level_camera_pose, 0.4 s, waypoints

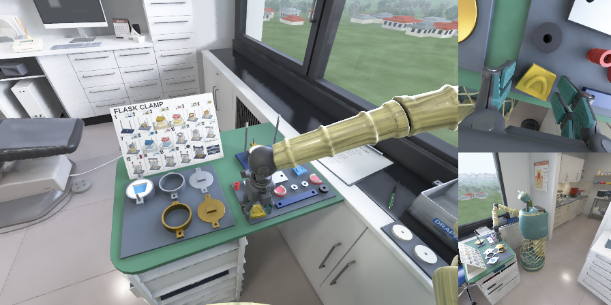R 96 625 428, 0 100 0, 94 0 35, 69. Base. Head -5 40. Camera 657, 0 64 76, 100 0 0
R524656357500600500594500535069 B500500500 E500500

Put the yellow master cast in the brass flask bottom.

R524656357499600500594500535048 E499500
